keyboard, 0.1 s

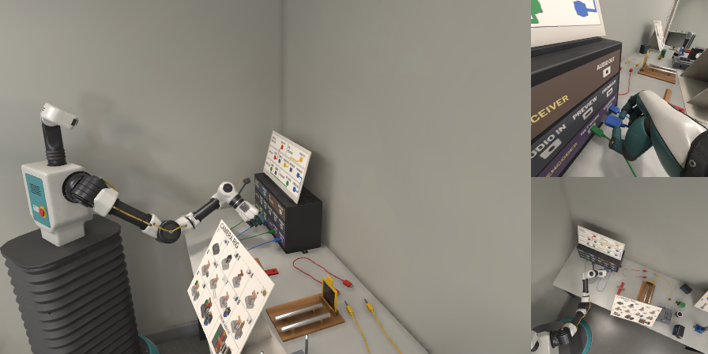R -25 721 1396, 50 84 22, 51 -8 -86, 8, tips 19 30 107, 18 61 109, 6 45 63, -10 43 56, -22 42 51. Base. Camera 824, -1 33 94, 100 2 0

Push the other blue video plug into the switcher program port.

> d7 s15 i1 e3 x8
